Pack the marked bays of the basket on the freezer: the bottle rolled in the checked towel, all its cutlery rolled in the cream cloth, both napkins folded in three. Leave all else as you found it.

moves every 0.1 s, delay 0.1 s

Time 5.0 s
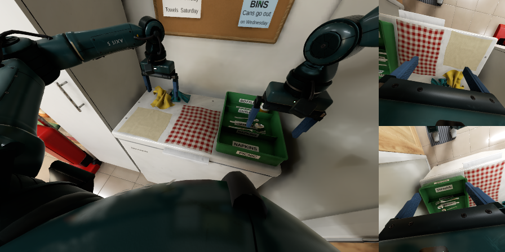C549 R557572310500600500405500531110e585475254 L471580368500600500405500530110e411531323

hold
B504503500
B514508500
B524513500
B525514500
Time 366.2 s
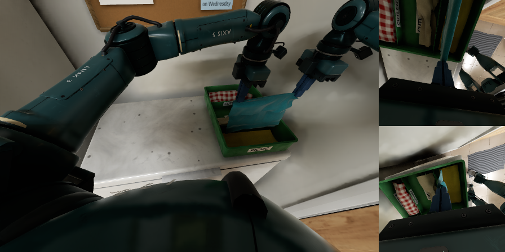C549 R593572349500600501512501401002e608530275 L542571343500600501512501401002e469527328

R501512499499500500500 L500513499498500500500
R500513499498500500500 L500512499
R500512499498500500500 L500512498498500499500
R500512497497500500500 L500512497498500499500
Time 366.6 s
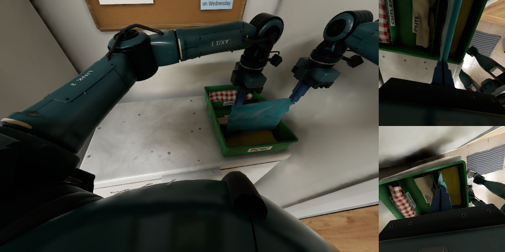C549 R593577348500600499512499401002e608532276 L542576342500600499512499401002e469530328

R501512495497500499500 L500512495497500500500
R501511493497500499500 L500511493497500500500
R502511492497500500500 L501511491497500500500
R501510491497500500500 L501510491497500500500
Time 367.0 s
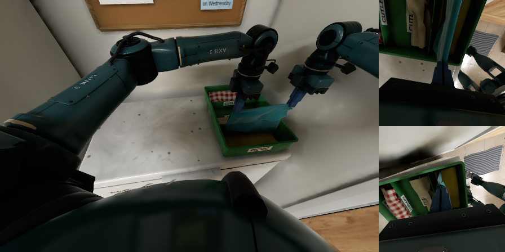C549 R593583346500600494512494401002e609534275 L542582340501600494512494401002e468533328

R501510491497500500500 L501511491497500500500
R501510491497500499500 L501510491497500499500
R501510491 L501509491497500499500
R501510491498500500500 L501509491497500500500
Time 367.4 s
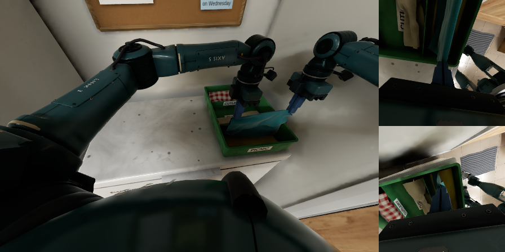C549 R594587342501600490512490401002e610536274 L543586336502599490512490401002e468536328

R502509491497500500500 L501509491498500500500
R502509491497500500500 L501510490498500500500
R501509491498500500500 L501509490497500500500
R501509490498500500500 L501509490497500500500
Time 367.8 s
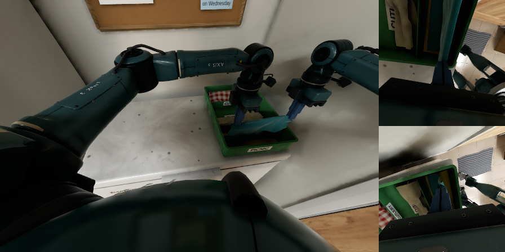C549 R594591338501599487512487402002e612538272 L543590332502599487512487402002e468539328

R501509491497500499500 L501509490498500500500
R501509491497500499500 L500509490498500500500
R501509491 L501509491497500499500
R502510490498500500500 L501509491
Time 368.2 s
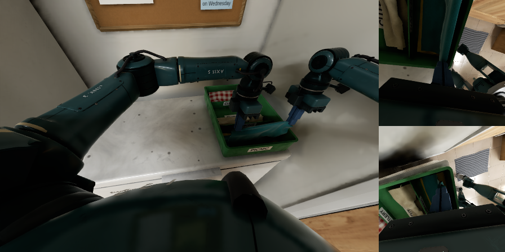C549 R595595334502599484512483402002e614540270 L544594328502599483512483402002e468542328

R501510491498500500500 L501510491498500500500
R501510492498500500500 L501510491498500500500
R501509492498500500500 L501510491498500500500
R501509492498500500500e503500496 L501509492498500500500
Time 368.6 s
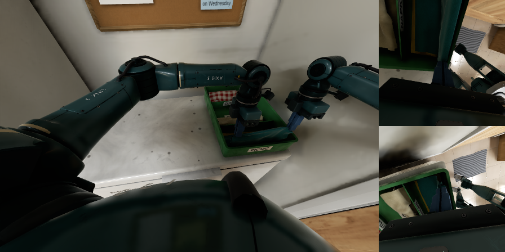C549 R595599330502598481512481403002e615542268 L544598324502598481512480403002e468545328

R501506495 L501505495
L500502498
hold
hold
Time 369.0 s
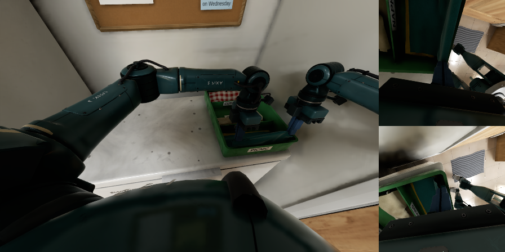C549 R595601329502598480512480403002e615542268 L544599323502598480512479403002e468546328

hold
hold
hold
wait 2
R500502503 L499502504
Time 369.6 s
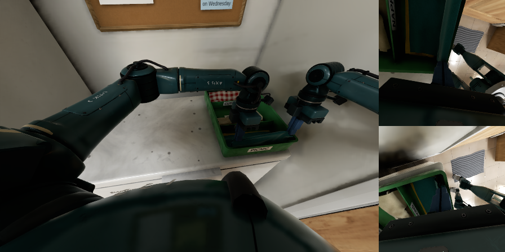C549 R595601329502598480512480403002e615542268 L544599323502598480512479403002e468546328

R499504506499500499500 L499505507
R499506508 L499507509499499500500
R499506508 L499507508
R500506507499500500500 L499506508499500500500
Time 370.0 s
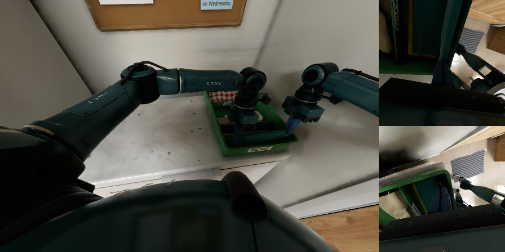C549 R595603332503598479512479403002e613543271 L544602326503598479513478403002e468547328

R500506507 L499506508499500500500
R499506508499500500500 L499506508
R499507508 L498506508
R499507508499500499500 L498507508
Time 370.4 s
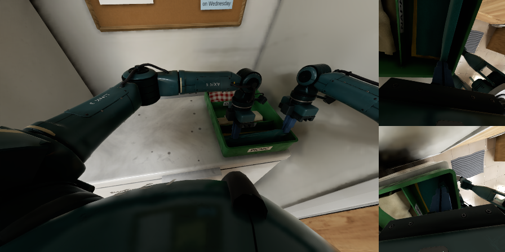C549 R594605335503597477512477403002e609544274 L543604329503597478512477403002e468548328

R499507508 L499507508499500500500
R499506508 L499507508
R500506508500500500500 L499506508
R499507508 L499507508
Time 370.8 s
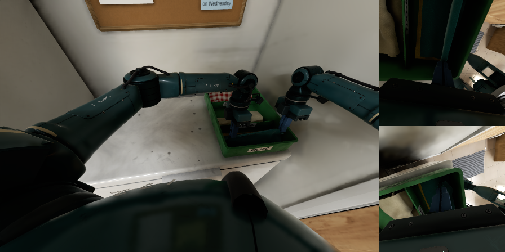C549 R594608338503597477512476404002e605545277 L543607333503597476512476404002e469550327

R499508508499500500500 L499507508
R499508507 L499508508
R500507507500500500500 L499507507
R500507507501500500500 L499508507
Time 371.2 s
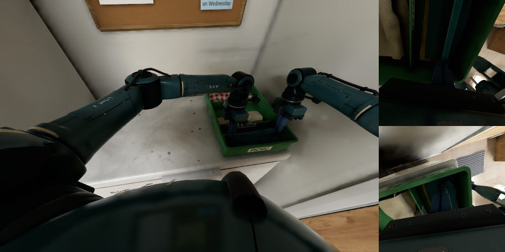C549 R594611342503597476512476404002e601547281 L543610336503597476512476404002e469551327

R499508508 L499508507
R499508508501500500500 L499508507501500500500
R499508507 L499508507
R499508506501500500500 L499508507
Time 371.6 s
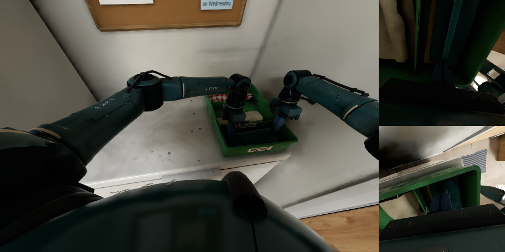C549 R593615345503597477512477403002e597549283 L542614339503597477512477403002e470552326

R499509506 L499508506501500500500
R500509506501500500500 L499509506
R500509506 L499509506501500500500
R500509506502500500500 L499509506
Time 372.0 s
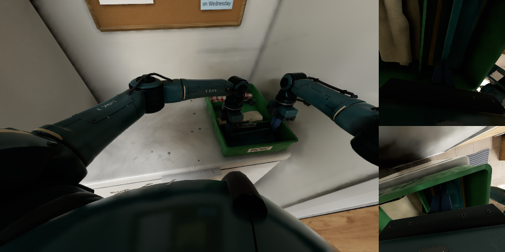C549 R593618347503598478512478403002e593550285 L542617342503598478512478403002e471554326

R499509505 L499509505501500500500
R500505503 L499506503
L500502501
hold
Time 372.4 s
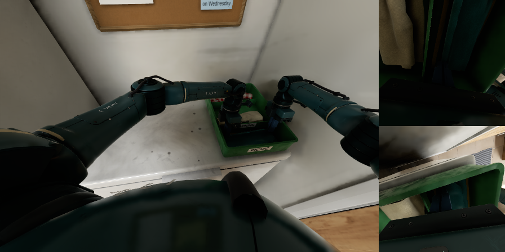C549 R593620349503598479512479403002e591552286 L542619343503598479512479403002e472555325

R500500500
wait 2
R500502501499500500500 L501501501500500501500
R500504502498499500500 L501503502499500501500
R500505502 L501504502
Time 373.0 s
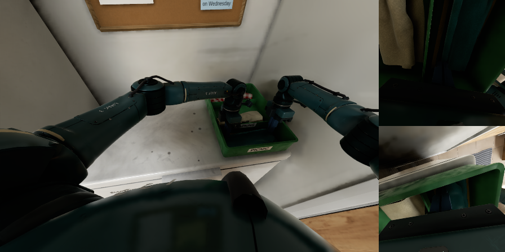C549 R593621349503598479512478403002e588552287 L542620343502598479512479403002e473555325

R500503502499500500511 L500503501499500500511
L500501501
R499500501500500500511 L500500501500500500509
R499499502 L500499502
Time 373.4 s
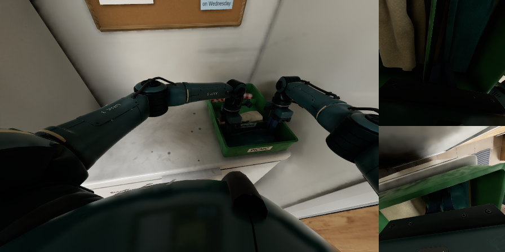C549 R593622349503597477512477403014e585553289 L542621344502597478513478403014e474555324

R499497503 L500497502
R500494503501500500500 L499494502501500500500
R500491502502500500500 L499491502502500500500
R501486502504500500500 L500487502504500501500
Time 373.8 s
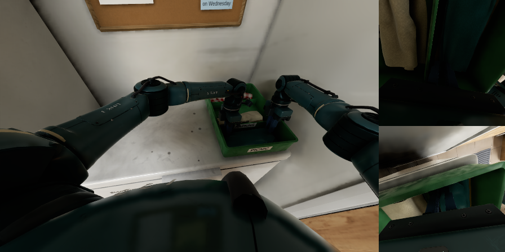C549 R593620351503598478513478403014e586551288 L542619345502598479512479403014e473554325

R500482501505500501500 L500482502505500501500
R500476499507500501500 L500476499506500501500
R500470496509500501500e538482479 L501470496508500501500
R501463492512500501500 L501464492511500501500
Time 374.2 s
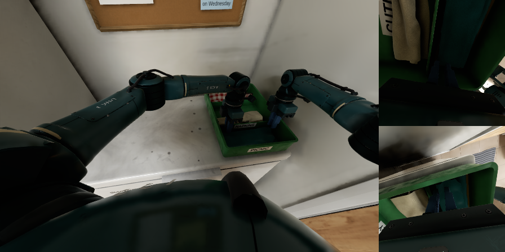C549 R593612351502599487513486402014e599546282 L542611345501599487513487402014e471548327

R502463490512500502500 L501463490512500501500
R501475493508500502500 L501475493508500501500
R500491497 L500491497503500501500
hold
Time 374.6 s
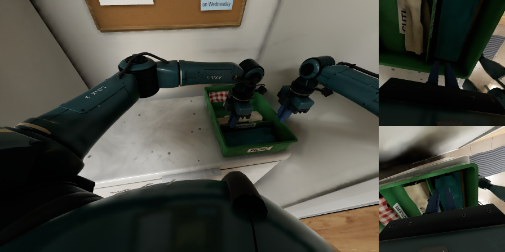C548 R593600348500600500513500401014e610542274 L542599342500600501513501401014e469541329

hold
R499511498500500500508
R499522497500500500517
R499528496
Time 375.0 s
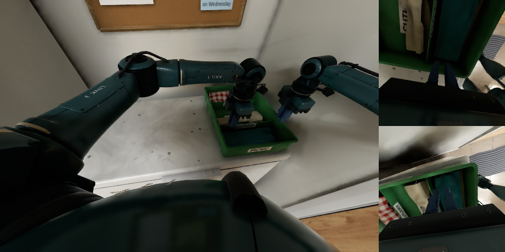C548 R593603347500600500513500401021e610544273 L542599342500600500513500401014e469541328

R499525497500500500511
R499522497
R499520498
R498519498
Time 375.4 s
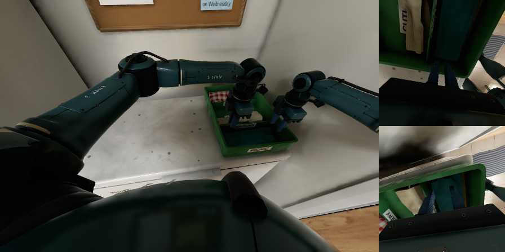C549 R592614346500600500513500401037e610549273 L542599342499600500513500401014e469541328

R498518498
R499516499
R499513499
R500511499
